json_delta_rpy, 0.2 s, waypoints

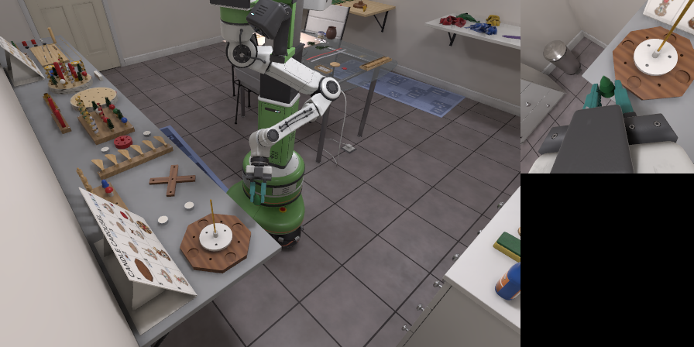R 620 220 894, 69 26 -67, 36 -93 0, 28. Base. Camera 1343 563 1718, -68 -32 -66, -42 91 1

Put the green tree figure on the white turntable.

{"arm": {"position": {"x": -0.6, "y": 0.9, "z": 0.2}, "grip": 0.00}, "base": {"forward": -2.3, "left": -17.3, "turn_left": -3.8}}
